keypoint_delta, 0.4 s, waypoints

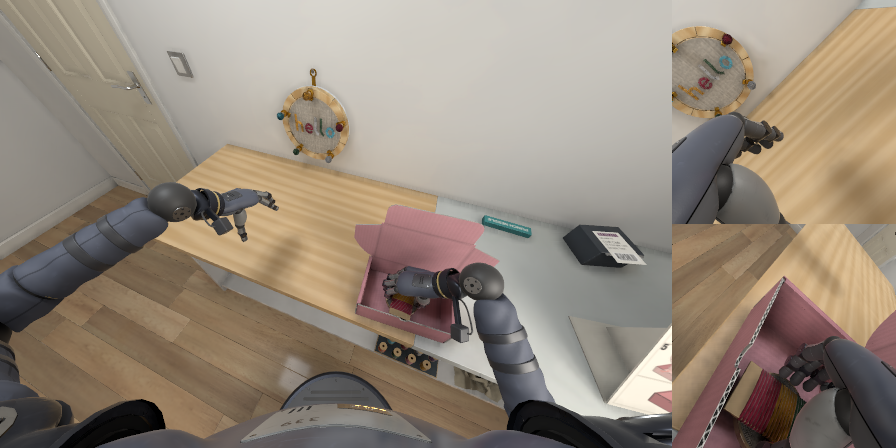R 183 597 234, 3 100 8, -92 0 38, 66, tips 15 6 124, 21 87 125, 4 87 125, -12 88 122, -28 90 109. L -209 464 398, 10 99 14, -57 17 -81, 96, tips 15 12 123, 21 -106 124, 4 -107 125, -13 -107 121, -28 -104 102. Base. Head 0 50. Camera 632, 0 77 64, 100 0 0

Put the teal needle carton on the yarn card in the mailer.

R506436497496499502505499499t500500500i500500500m500500500r500500500l500500500 L500500500t500501500i500500500m500499500r500500500l500500500 B500500500 E501500
